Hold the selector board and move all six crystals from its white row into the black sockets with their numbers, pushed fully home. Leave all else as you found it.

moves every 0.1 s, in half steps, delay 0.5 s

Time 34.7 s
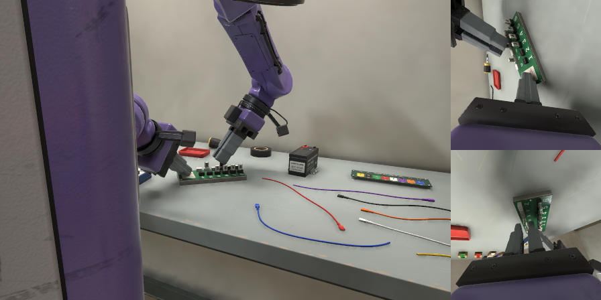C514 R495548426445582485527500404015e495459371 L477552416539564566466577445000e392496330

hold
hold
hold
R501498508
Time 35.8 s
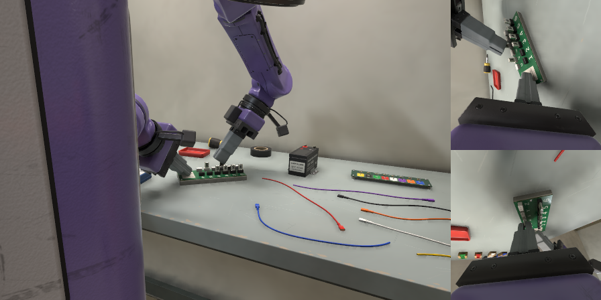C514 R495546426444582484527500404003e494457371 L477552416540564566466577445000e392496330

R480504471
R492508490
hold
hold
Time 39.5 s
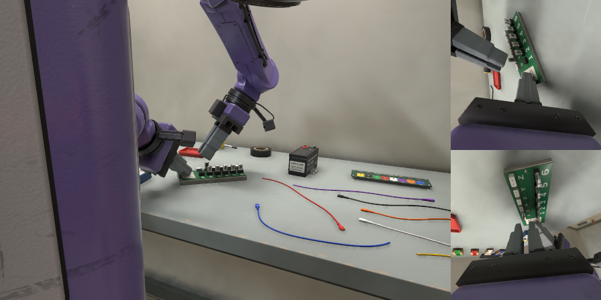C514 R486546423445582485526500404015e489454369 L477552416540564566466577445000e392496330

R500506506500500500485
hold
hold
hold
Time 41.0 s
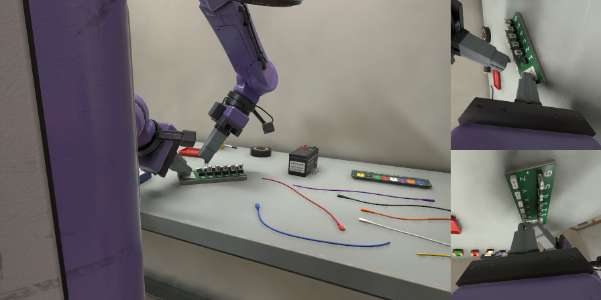C514 R486544423445582486526501403003e488453369 L477552416540564566466577445000e393496330

hold
R501506502
hold
hold
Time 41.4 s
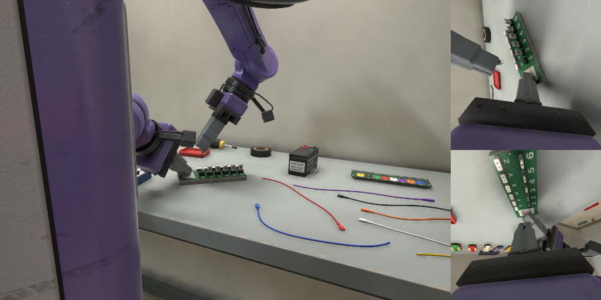C514 R484538416445582486526501403003e484445365 L477552416540564566466577445000e393496330

R503526507
R503546507498502501500
R502554506
R502544506
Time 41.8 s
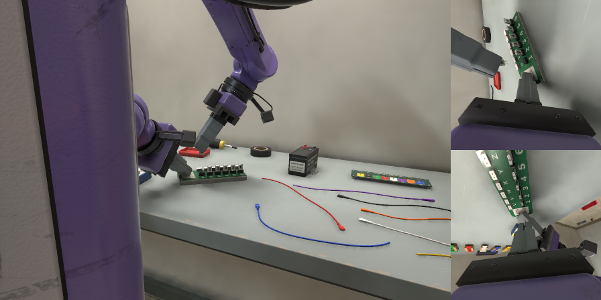C514 R484538414445582485526500404003e483444364 L477552416540564566466577445000e392496330

R500530506
R500522506
R500520506
R502520506
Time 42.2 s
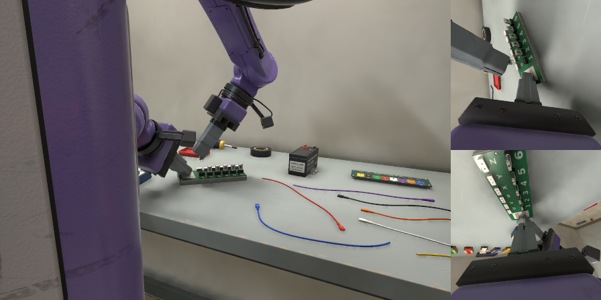C514 R484544414444582485526500403003e484447366 L477552416540564566466577445000e392496330

R502522506
R502524506
R502522506
hold
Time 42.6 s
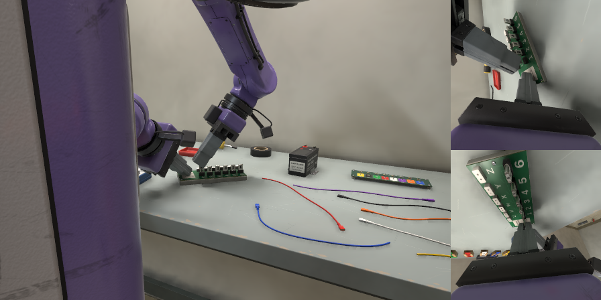C514 R484547415444582485525500403003e484449366 L477552416540564566466577445000e392496330

hold
R502512506
R500508506497500499521 L498534501
L498514501
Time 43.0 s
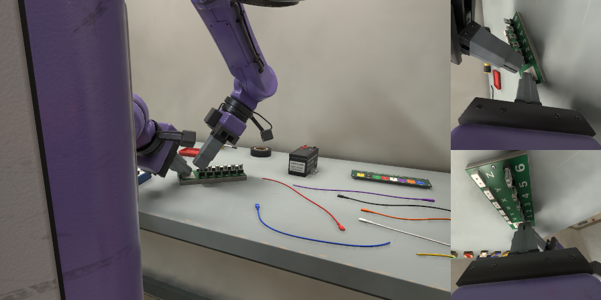C514 R484548415444582485525500403003e485450367 L477552416540564566466577445000e393496330

R502504506499500498535 L497490497
R502486506 L490460485e468482506
R506464504500500500536 L480430467
R514458507 L471416449
R523466514 L466420443500500500540
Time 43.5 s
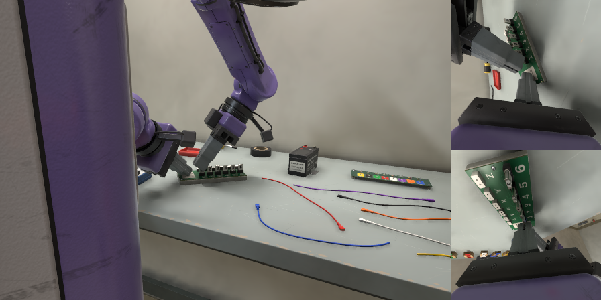C514 R484549415444582485525500403020e484451367 L477552416540564566466577445000e392496330

R530488520 L472438453
R528504521 L478456468
R519510514 L488476481
hold
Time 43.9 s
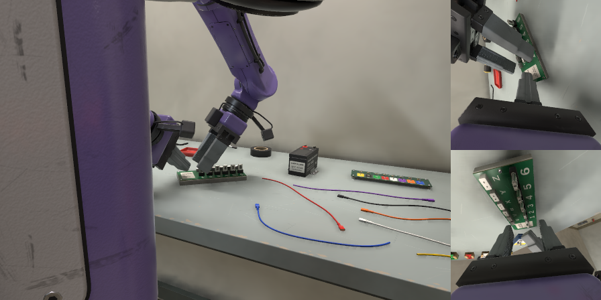C514 R485545416444582485525499403076e484448366 L474542412538567564465574443000e384492331

hold
hold
hold
hold
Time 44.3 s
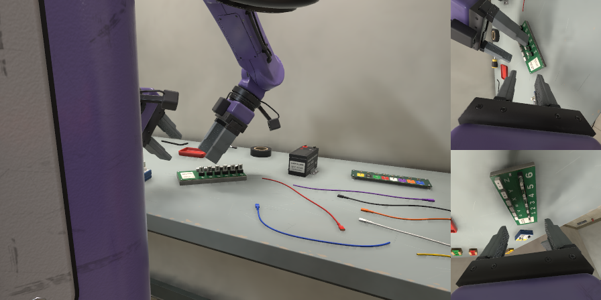C514 R490544419444582484525499403076e488449367 L470533405539567564465575443040e375487331

hold
R499498498
R498496494
R498496494
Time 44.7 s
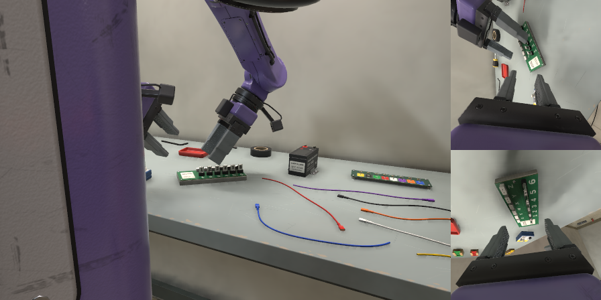C514 R490544419444582485525499403076e488450368 L470533405538567564465574443040e374487331

hold
hold
hold
R501520497502498499500
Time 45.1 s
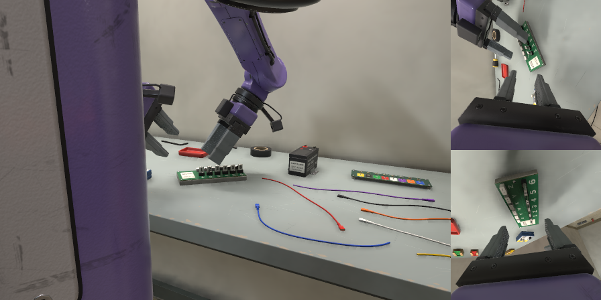C514 R490543419444582485525499403076e488449367 L470533405538567564465574443040e374487331

R500540496
R500550496
R499544498
R500532500
R500522500
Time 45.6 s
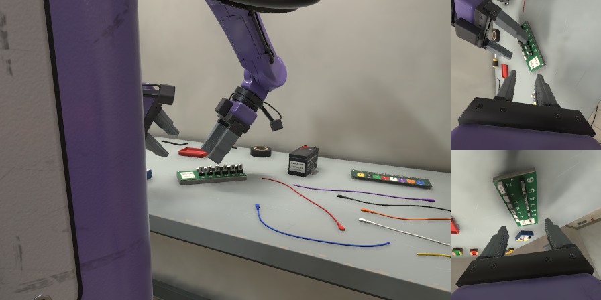C514 R490545419445582485526500403076e488449367 L470533405538567564465574443040e374487331

R500512500
hold
hold
R500500500500500500460
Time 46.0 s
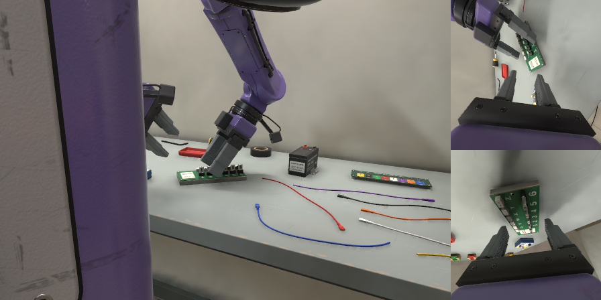C514 R489552418445582485526500404076e488454369 L470533405538567564465574443040e374487331

R500500500500500500460
R500500500500500500460
R500500500500500500490
R500500500500500500490
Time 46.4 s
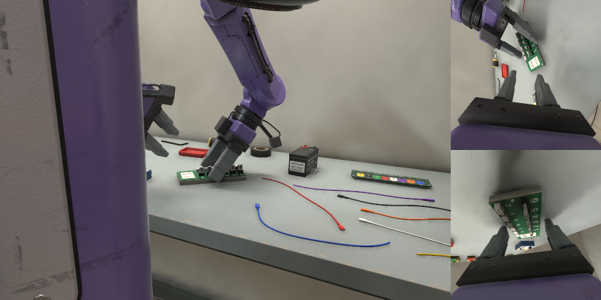C514 R489553418445582485526500403076e488455369 L470533405538567564465574443040e374487331

R500500500500500500490
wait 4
R500494500
R500488500
R496488506500506500500
R490494513500516500500
R486498523500524500500
R482498531500532500500
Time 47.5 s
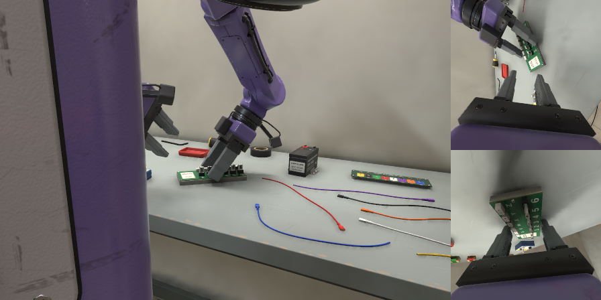C514 R490553418445582485526500404061e489455369 L470533405538567564465574443040e374487331

R478498537500536500500
R476498538502540499500
R475498540502540499500
R475498540502540499500e480496493
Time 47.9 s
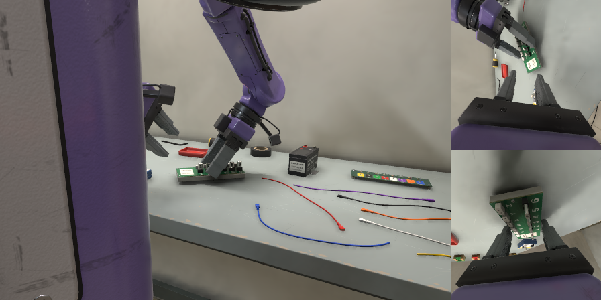C514 R488552421444582490516500401061e487454369 L470533405538567564465574443040e374487331

R477500539500542500500
R477500539501542502500
R480500536501538502500
R480498532500534500500
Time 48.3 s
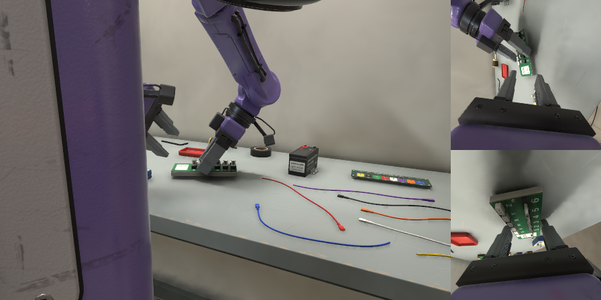C514 R484552427443582503496500400061e484455368 L470533405538567564465574443040e374487331

R484498526500526500500
R488498518502520499500
R496504510
R498510505
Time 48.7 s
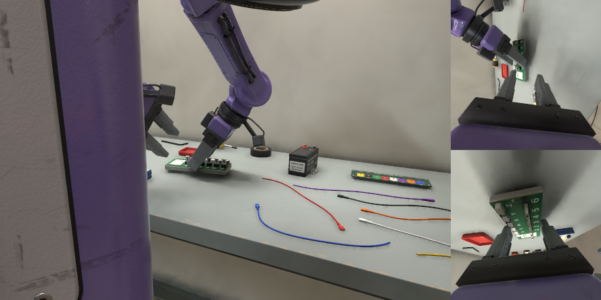C514 R480552435445582518469500405061e480455367 L470533405538567564465574443040e374487331

R500510500500502500500
R500506500500500500515
hold
R499500498500500500500
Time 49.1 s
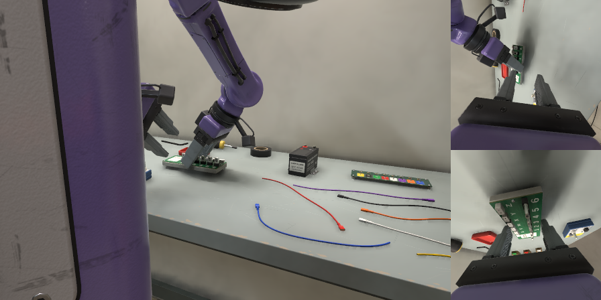C514 R478552438448582524458500409061e477455366 L470533405538567564465574443040e374487331

hold
hold
hold
R500482500
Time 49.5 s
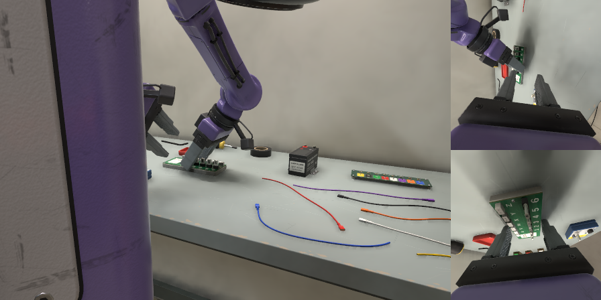C514 R478553438448582524458500409076e477456366 L470533405538567564465574443040e374487331

R500462500
R501436497
R505420491
R515408479
R524408469
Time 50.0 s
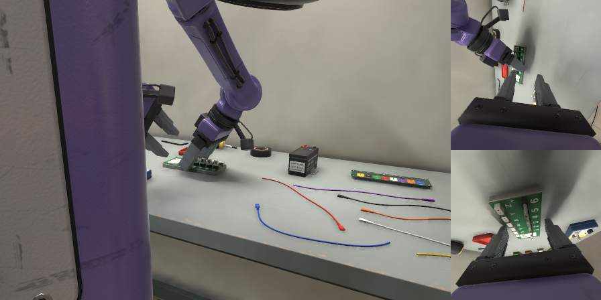C514 R478552438448582525458500409076e477456366 L470533405538567564465574443040e374487331

R526422464
R525442466
R516466476
hold
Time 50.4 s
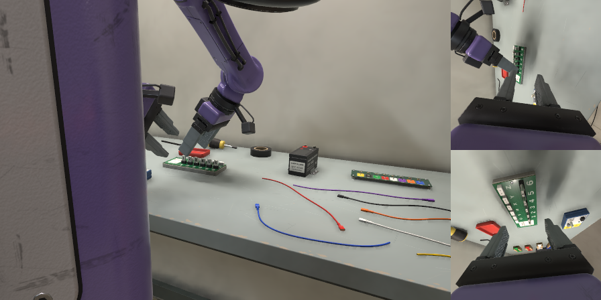C514 R480538436448582525457501410076e475447362 L470533405538567564465574443040e374487331

hold
hold
hold
hold
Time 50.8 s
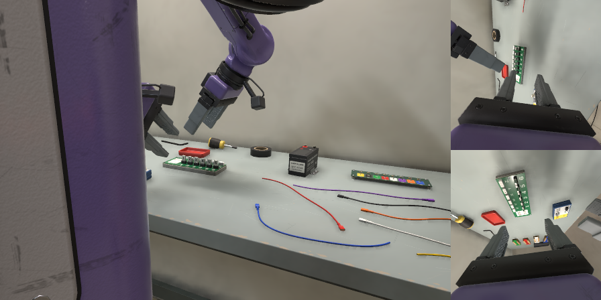C514 R483528431448582525457501410076e475438357 L470533404538567564465574443040e374487331

hold
L500500500
hold
hold
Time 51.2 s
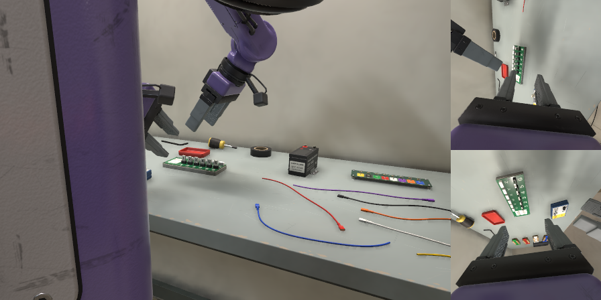C514 R484528431448582525458500409076e475438357 L470533405538567564465574443040e374487331

hold
hold
hold
hold
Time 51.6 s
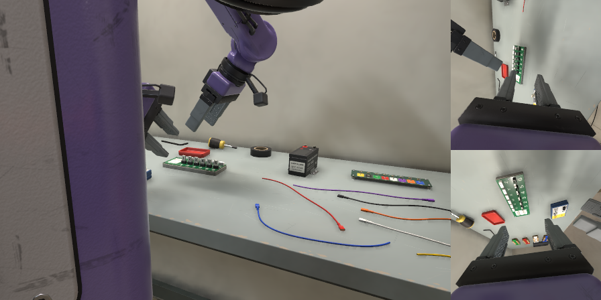C514 R484528431448582525458500409076e475438357 L470533405538567564465574443040e374487331

hold
hold
hold
hold
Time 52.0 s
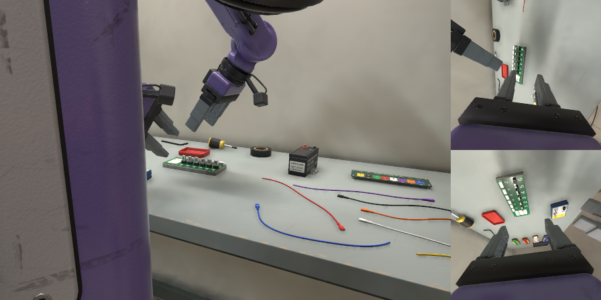C514 R484528431448582525458500409076e475438357 L470533405538567564465574443040e375487331

done
